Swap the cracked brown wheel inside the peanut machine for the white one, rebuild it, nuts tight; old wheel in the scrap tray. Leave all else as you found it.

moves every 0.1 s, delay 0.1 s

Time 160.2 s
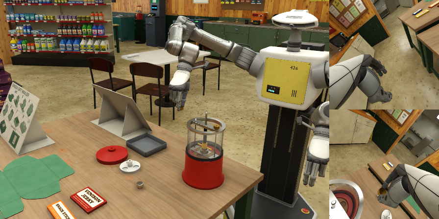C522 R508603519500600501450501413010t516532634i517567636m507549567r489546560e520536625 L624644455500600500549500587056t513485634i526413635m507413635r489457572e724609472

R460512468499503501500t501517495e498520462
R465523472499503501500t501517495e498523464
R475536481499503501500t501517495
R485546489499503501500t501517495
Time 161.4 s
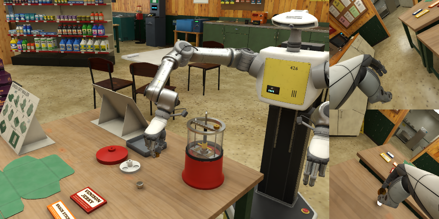C522 R487653502500600500440500420010t516532634i517567636m507549567r489546560e518567598 L624644455500600500549500587056t513485634i526413635m507413635r489457572e725609472

R496554498500503500500t501517495
R497553498t501517495
R498548499499502501500t501517495
R500541500t501517495
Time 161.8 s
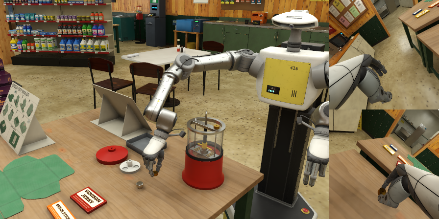C522 R485675500501600501437501422010t516532634i517567636m507549567r489546560e520582592 L624644455500600500549500587056t513485634i526413635m507413635r489457572e725609472

R501534500t501517495
R501527501t501517495
R501518502t501517495
R501510501t501517495
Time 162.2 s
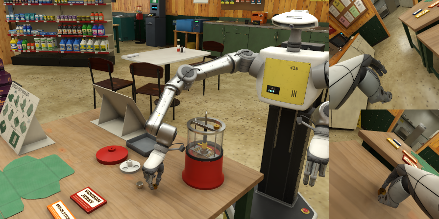C522 R484688500500600501436500423010t516532634i517567636m507549567r489546560e522592590 L624644455500600500549500587056t513485634i526413635m507413635r489457572e725609472

Rt501517495
Rt501517495
Rt501517495
Rt501517495
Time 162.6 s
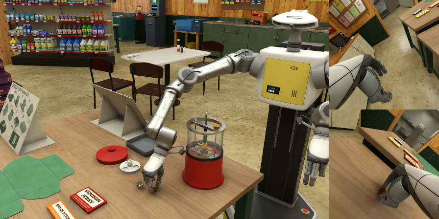C522 R484690500500600500436500423010t515532634i517567636m507549567r489546560e523593590 L624644455500600500549500587056t513485634i526413635m507413635r489457572e725609472

Rt501511497i502488497
Rt500503499i500497499
Rt500499500i500501500
hold
Ri500501500
Rt500499500
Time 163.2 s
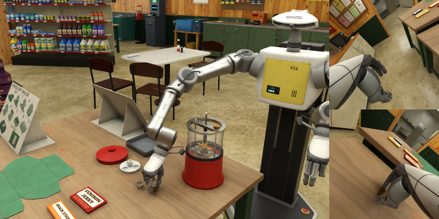C522 R484690500500600500436500423013t515530634i517570636m507549567r489546560e523593590 L624644455500600500549500587056t513485634i526413635m507413635r489457572e725609472

Rt500497500i500503500
Rt499492500i500509500m500499505r500498504
Rt499493500i500507500m500499506r500499506
Rt500497500m499500506r500499506
Rm499500507r500499506
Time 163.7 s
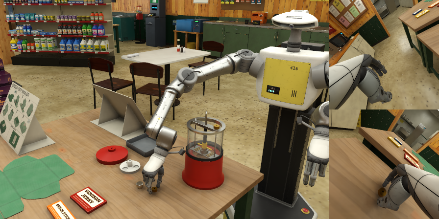C522 R484690500500600500436500423024t514523634i517577636m507548573r489545566e523593590 L624644455500600500549500587056t513485634i526413635m507413635r489457572e725609472

Rr500499505
R501496502t500501500m500499504r500499504
R501486502m500500502
R501474501m500500502
